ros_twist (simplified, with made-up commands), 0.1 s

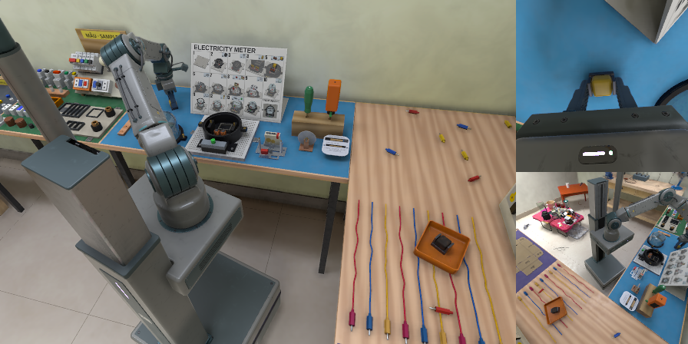R 519 450 28, 0 0 -100, -59 -81 0, 41. Base. Camera -325 -520 824, 58 38 -72, 50 -87 -6

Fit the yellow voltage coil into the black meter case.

twist: {linear: {x: 0.001, y: -0.019, z: 0.071}, angular: {x: -0.01, y: 0.01, z: 0.05}}
gripper: {position: 0.036}
cmd_vel: {linear: {x: 0.000, y: 0.000}, angular: {z: 0.00}}
